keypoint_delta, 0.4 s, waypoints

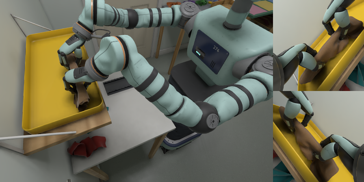R -216 348 351, -14 97 -20, -76 -24 -60, 0, tips 15 33 103, 18 46 106, 4 40 104. L -173 350 260, -24 97 4, 96 23 16, 0, tips 14 -28 104, 18 -42 105, 4 -40 104. Base. Camera 709, 2 80 59, 100 -3 0

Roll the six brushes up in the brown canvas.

R499503499504500503497498497t499507498i499490497m500498499 L499501499496499500505501502t499493498i499506498m500501500 B500500500
